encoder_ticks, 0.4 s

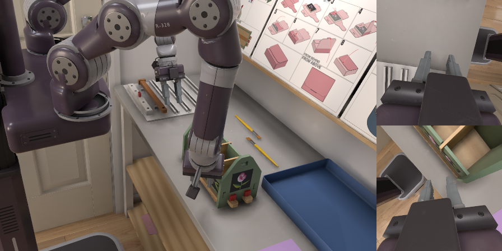R joints 46 48 14 122 -93 -27 -10, 320 -316 95, 27 37 -89, 82 -57 1, 30. L joints -1 46 20 98 -122 -30 32, 437 89 103, -2 -42 -91, -100 6 -1, 35. Torso joints 772. Base. Camera -105 -937 734, 43 73 -53, 88 -47 7
2575,2589,2209,3440,995,1744,1931,30,2042,2572,2280,3161,665,1708,2411,35,772,0,0,2048

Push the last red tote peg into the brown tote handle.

2247,2447,2493,3501,1734,1536,1793,30,2224,2601,2209,3132,434,1642,2468,38,772,0,0,2048
